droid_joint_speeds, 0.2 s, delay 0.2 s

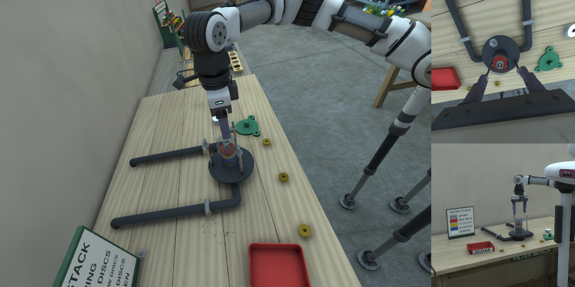R joints 31 111 -85 87 111 -96 45, 766 139 206, 0 0 -100, 22 -98 0, 73. Torso joints 569. Base. Camera 673 526 534, 23 -68 -70, -97 -14 -19

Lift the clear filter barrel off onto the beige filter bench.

[0.02, -0.16, -0.15, 0.15, -0.16, 0.19, 0.07, 0.34, 0.004, 0.000, 0.000, 0.00]
